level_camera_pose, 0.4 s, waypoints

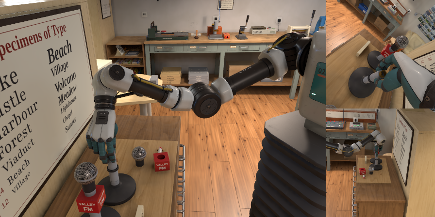R -168 445 584, 0 100 -1, -5 -1 -100, 20, tips 15 27 124, 24 60 125, 6 63 125, -10 40 66, -21 39 59. Base. Camera 597, -1 45 89, 100 3 0
R458611396500600499495499400020t500500500i500500500m500500500r500500500l500500500 B500500500

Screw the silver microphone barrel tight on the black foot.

R458612396500600499495499400002t502526491i498487495m499488495r500500494l501500495
